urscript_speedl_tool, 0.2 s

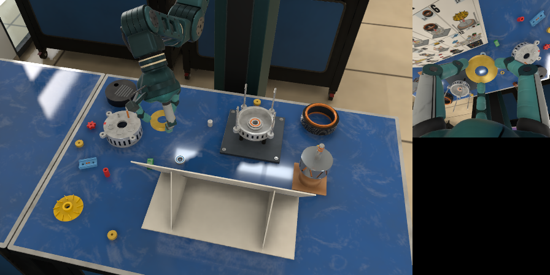R -117 712 637, -1 100 -1, -46 0 89, 57, tips 0 -36 151, 32 19 152, -32 18 151. Base. Camera 981, -1 78 63, 100 1 0

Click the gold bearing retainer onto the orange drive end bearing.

speedl(in_tool([-0.269, 0.006, 0.031, 0.04, 0.02, -0.70]), a=5)
rq_move(182)
set_thumb([0.000, 0.000, 0.000])
set_index([0.000, 0.000, 0.000])
set_middle([0.000, 0.000, 0.000])
set_base([0.000, 0.000, 0.00])
